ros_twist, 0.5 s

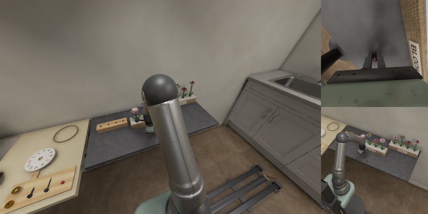R 489 13 12, 0 0 -100, 94 -35 0, 14. Base. Camera 13 120 666, 73 -27 -63, -35 -94 0

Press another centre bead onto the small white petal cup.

twist: {linear: {x: 0.007, y: 0.002, z: 0.061}, angular: {x: -0.03, y: -0.21, z: -0.19}}
gripper: {position: 0.007}
cmd_vel: {linear: {x: 0.000, y: 0.000}, angular: {z: 0.000}}
